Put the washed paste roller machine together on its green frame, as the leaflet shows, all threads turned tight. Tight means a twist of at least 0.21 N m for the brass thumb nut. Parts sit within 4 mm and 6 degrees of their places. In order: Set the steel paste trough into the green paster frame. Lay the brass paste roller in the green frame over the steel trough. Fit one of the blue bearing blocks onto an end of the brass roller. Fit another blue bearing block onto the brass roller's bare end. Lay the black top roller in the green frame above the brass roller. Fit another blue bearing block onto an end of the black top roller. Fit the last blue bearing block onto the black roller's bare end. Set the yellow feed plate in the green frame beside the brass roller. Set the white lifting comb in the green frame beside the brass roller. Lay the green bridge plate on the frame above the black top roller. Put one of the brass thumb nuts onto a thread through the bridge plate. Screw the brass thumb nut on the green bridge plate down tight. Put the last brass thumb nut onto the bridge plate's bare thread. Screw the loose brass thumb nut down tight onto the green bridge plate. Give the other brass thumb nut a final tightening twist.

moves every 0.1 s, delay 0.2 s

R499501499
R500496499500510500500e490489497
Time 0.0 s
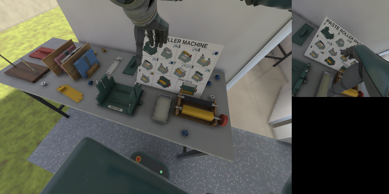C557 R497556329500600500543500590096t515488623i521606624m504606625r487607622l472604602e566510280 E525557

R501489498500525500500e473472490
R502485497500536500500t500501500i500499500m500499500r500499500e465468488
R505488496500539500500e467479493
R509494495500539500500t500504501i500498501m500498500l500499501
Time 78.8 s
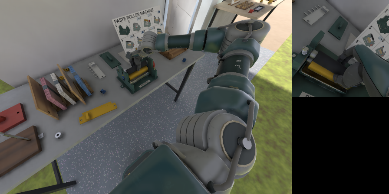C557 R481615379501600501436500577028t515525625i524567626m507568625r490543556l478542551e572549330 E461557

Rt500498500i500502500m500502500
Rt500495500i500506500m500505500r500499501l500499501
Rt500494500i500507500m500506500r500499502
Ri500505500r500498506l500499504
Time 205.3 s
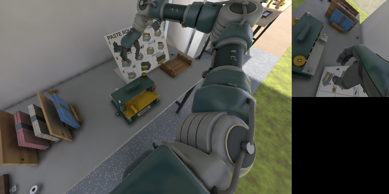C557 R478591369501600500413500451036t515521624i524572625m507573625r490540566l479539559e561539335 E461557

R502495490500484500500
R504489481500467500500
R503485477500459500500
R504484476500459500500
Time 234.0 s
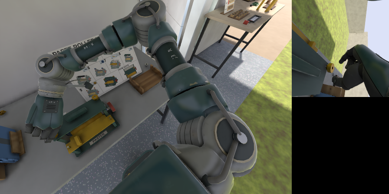C557 R412595272440571464547494412025t515519624i515574625m506544574r490539565l479539560e500539338 E461557

hold
Ri500501500
Rt500497501i501505501m499500504
Rt500487502i502512502m499505523
Rt500477501i505522501m498528544
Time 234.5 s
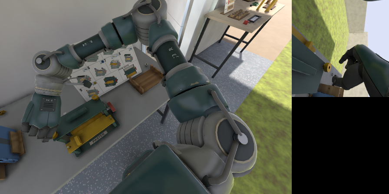C557 R412592272440571464547494412025t515519624i515575625m506544574r490540566l479539560e500539338 E461557

Rt500475498i506521499m498551542
Rt500482497i506517497m501550524
Rm503532505
Rm502516500
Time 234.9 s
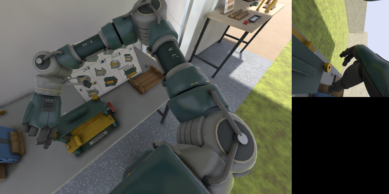C557 R412592272440571464547494412082t515494625i521599626m504582624r490540566l479539560e500539338 E461557

hold
hold
hold
hold
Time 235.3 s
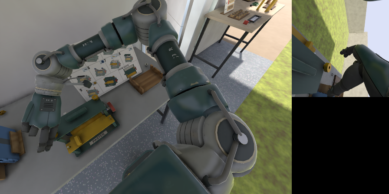C557 R412592272440571464547494412096t515488623i523605624m506606625r490540566l479539560e500539338 E461557

hold
R500501499501499500500t500503501i501498501
R500501499508493500500t500511502i501491501m500494500
R499500498516485500500t500516501i500486501m500488500
R498499497523477500500t500513500i500489500m500488500
R498500497526471500500t500509500i500490500m500488500
R498500497527467500500t500510500i500489500m500488500e463469466
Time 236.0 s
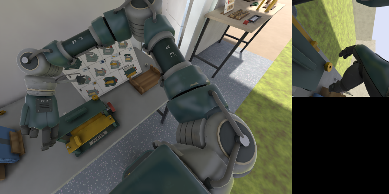C557 R412592272445576466559507420079t515501625i524593626m506597625r490540566l479539560e496534335 E461557

R498499498526466500500t500514500i500489500m500488500
R498499498524465500500i500490500m500488500
R499500498522465499500t500502500i500499500m500498500
R499501498521464498500t501508499i500495499m500495499r500500498l500500498e474499476
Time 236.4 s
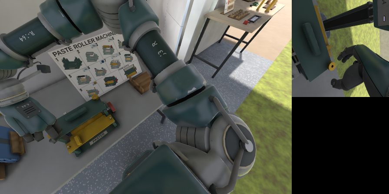C557 R412592272459588475588531464051t515515625i524580626m506582625r490540566l479539560e482522322 E461557

R499500497519463498500t500502500i500497500m500496500r500500501l501500500e476515486
R498501498517462498500t500504499i500495499m500496499r499500500e478528494
R499501498516462498500t500498500i500499500m500499500r500500501l500500501e481528495
R499501498514462499500
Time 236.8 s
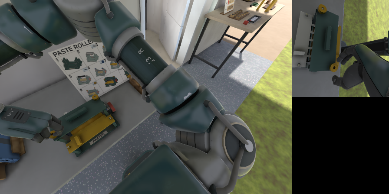C557 R412592272473595483592531523039t515521624i524575625m506575625r490540565l479539559e471522312 E461557

R499500497512461498500
R500500497511461498500
R500501498510461498500
R500501499509461498500
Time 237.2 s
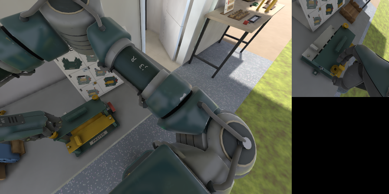C557 R412592272484598489564518575040t515519624i524574625m506575625r490540566l479539560e465527309 E461557

R500501498508460497500e503502505
R500500498507460498500e506507512
R500501499505461498500
R500501499505461498500e513502516
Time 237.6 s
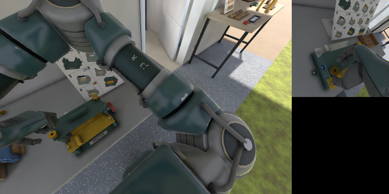C557 R412592272491599495520507598040t515519624i524574625m506575625r490540566l479539560e465525308 E461557

R500501498504460498500e515510521
R500501498503460498500
R501500499502460498500
R501500499502460499500
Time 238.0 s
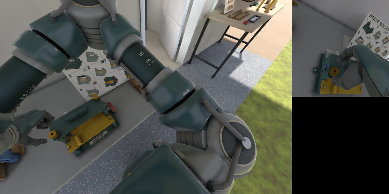C557 R411592272498600498456500590040t515519624i524574625m506575625r490540566l479539560e470527315 E461557

R501501499501461500500
R500501499501467500500
R500503499500474500500
R500511499500485500500
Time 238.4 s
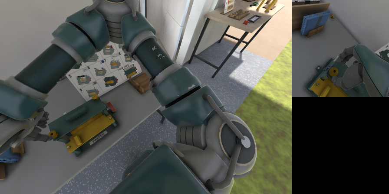C557 R411592272500600500414500552040t515519624i524574625m506575625r490540566l479539560e480529324 E461557

R501520499
R500520498
R500516499
R501509499
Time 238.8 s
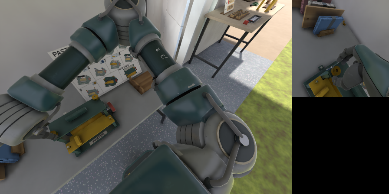C557 R411597271500600500406500535040t515519624i524574625m506575625r490540566l479539560e484533329 E461557

hold
hold
hold
R500501500t500502500i500498500m500498500
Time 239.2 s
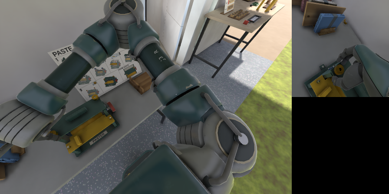C557 R411600271500600500406499535040t515519624i524574625m506575625r490540566l479539560e483536329 E461557

R501501501t500504500i500495500m500496500
Rt500504500m500496500
Rt500504500i500495500m500496500
Rt500504500i500495500m500496500
Ri500495500m500496500
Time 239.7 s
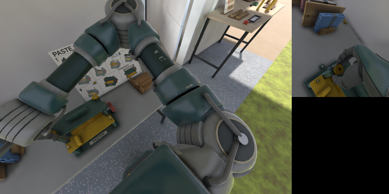C557 R412600272500600500406499535032t515523624i524569625m506571625r490540566l479539560e484536329 E461557

Rt499504500i500495500m500496500
Rt499504500i500497500m500496500
Rt500504500i500501500m500496500
Rt500499500i500501500m500496500
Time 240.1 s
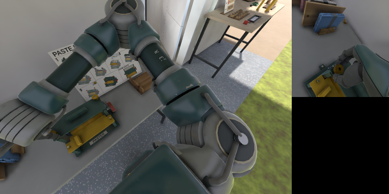C557 R412600272500600500406499535024t515527624i524565626m506566625r490540566l479539560e484536329 E461557

Rt500504499i499496499m500499499
Rt501510497i499493498m500497498r500500498l500500498
Rt501510498r500500497l501500497
R500500499500502500500t501510498m500496499
R500500499500512500500t501511498i499494499r500500497l501501497
R500501499500525500500t501511497r500500497
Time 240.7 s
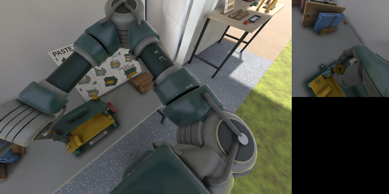C557 R412600272500600500407500536021t515528624i524564625m506564625r490540564l479539557e484536329 E461557

R500501499500538499500i499493498m500496498l500500498
R499501499500548499500t502511497r500500497l500500498
R499501499500553500500t502513497i499492498m500495498l500500498e462511469
R500501499501554500500t503515496m500494498r499501497l500501498
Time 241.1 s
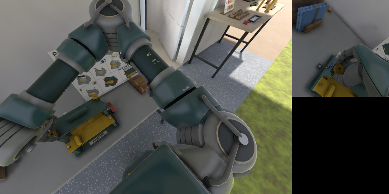C557 R412600272500600500429500571020t514529624i524564626m506564625r491540560l479540555e477535324 E461557

R500501499501554500500t504515496l500501498
R500501499500554499500e476508473
R500501500500554499500t505515496r500501499l500501499e482497475
R500501500500554500500e486489476
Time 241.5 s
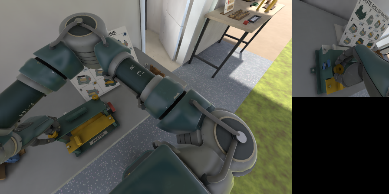C557 R412600272500600500500500600020t513529624i525563626m506564625r490541557l479541552e463540312 E461557

R500501499500554500500e490491481
R500501500500554500500r500502499e493498488
R500501500500554500500i498491497
R500501500500554500500
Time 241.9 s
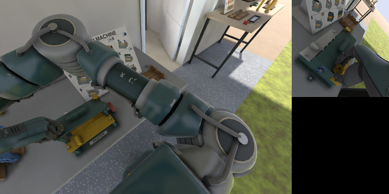C557 R412600272500600500563500578020t514529624i525564626m506564625r490542557l478542551e456538303 E461557

R500501500500554501500e504519513
R500501500500554501500
R501501500499554500500
R501501500500554500500e521499527
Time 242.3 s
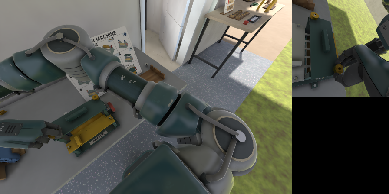C557 R412600272500600501600500501020t515529624i524564626m506564625r490543556l478542551e456542303 E461557

R501501500500554500500
R501501500500554501500
R501501500500554501500
R501501499500554501500e539488532
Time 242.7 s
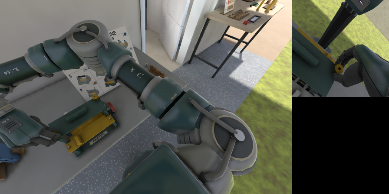C557 R412601272501600501571500430020t515529624i524564626m506563625r490543556l478542551e464544314 E461557

R501501499500554501500
R501500499500554501500
R501500499500554501500
R501500499500552501500
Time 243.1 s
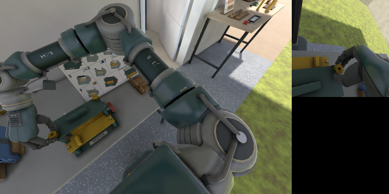C557 R412601272501600501510501401020t515529624i524564626m506563625r490543556l478542551e479540327 E461557

R501500499500544501500
R501500499500533501500t502511497i498493498m500496498
R500500498500518501500t501504499i499498499m500499499
R500501498500507501500t500499500i500501500m500501500
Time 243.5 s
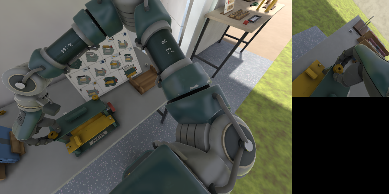C557 R412601272501600500436501423020t515529624i524564626m506563625r490543556l478542551e491524329 E461557

R500501499i501502500m500501500
Rt501499500i500502500m500502500
Rt501498500i500503500m500503500
Rt501496500i500504500m500504500
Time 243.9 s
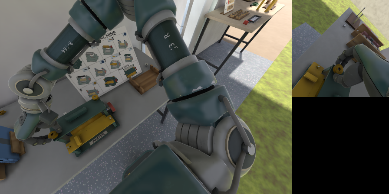C557 R411601272500600500428500431023t515527624i524565626m506565625r490543556l478542551e492517325 E461557

Rt500497500
Rt500499500i500502500r500498504l500499501
Rr500499503l501498505
R501501499500498500500m500501501r500498507l500499504
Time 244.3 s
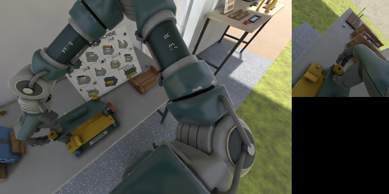C557 R412601272500600500428500430031t515523624i524569625m506569625r490543556l478542551e492517325 E461557

R501501499500488500500r500499505l500499503
R500501499500476500500r500500503l500500502
R499501500500462500500i499500500r500500502
R500501499501452500500r500500502l500500502
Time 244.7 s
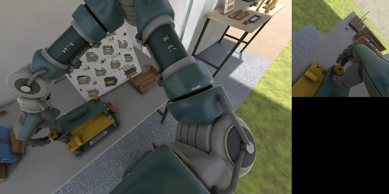C557 R412601272500600500437500422031t515524624i524570626m507570626r490541563l478540556e491520327 E461557

R500502499500448500500
R500501499500447500500r500500502l500500502
R500501499500446499500l501500501
R500501498501446500500l501500501
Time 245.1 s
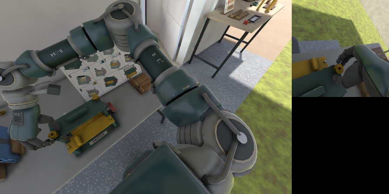C557 R412601272499600500491500400031t515524624i523570626m507570626r490541565l478540558e483539330 E461557

R500501498501446500500e463513468
R501501499501446500500
R500501499501447500500
R500501499502447500500
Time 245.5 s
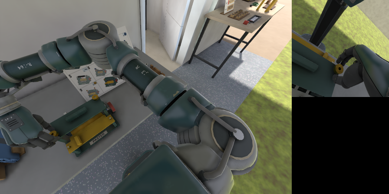C557 R412601272499600499571500429031t515524624i523570626m507570626r490541566l479540559e467546319 E461557

R500501499502446500500
R501500499502446500500e487482476
R501500499501446501500e492475481
R501500500501446501500
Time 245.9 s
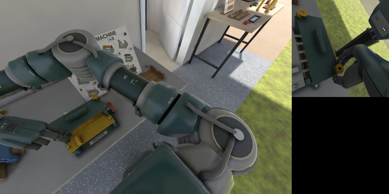C557 R412601272500600499600500499031t515524624i523570626m507570626r490541566l479540559e458546306 E461557

R500501500501447500500
R500501499501447500500
R501500499500447500500e508496511
R501500499500447500500
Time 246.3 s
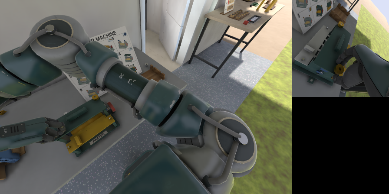C557 R412601272500600500572500570031t515524624i523570625m507570626r490541566l479540559e456538302 E461557

R501501500500447500500
R501500499500447500500e519499525
R501500499500447500500e523507531
R500501499500447501500e528508534
